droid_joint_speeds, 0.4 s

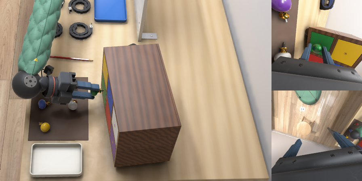R joints 107 27 -85 122 -71 93 -84, 541 48 399, 0 0 -100, 0 100 0, 110. L joints 70 59 -95 102 8 -101 23, 815 550 72, 44 84 -31, 16 27 95, 36. Torso joints 677. Camera 1497 42 1222, -42 43 -80, 61 79 10

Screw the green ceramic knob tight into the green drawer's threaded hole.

[0.00, 0.00, 0.00, 0.00, 0.00, 0.00, 0.00, 0.00, -0.16, 0.00, 0.21, 0.00, -0.08, -0.01, 0.73, 0.77, 0.001]
